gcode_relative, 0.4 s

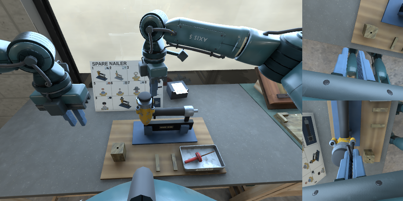R 472 -31 307, 0 0 -100, -98 -22 0, 4. L 365 201 288, 1 -1 -100, -1 -100 1, 19. Base. Head -3 42. Camera 112 -5 592, 74 -4 -67, -5 -100 0

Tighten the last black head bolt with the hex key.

T1 G91 G1 X-0.8 Y0.2 Z-0.1 A-0.3 B0.5 C-44.0 S0.4
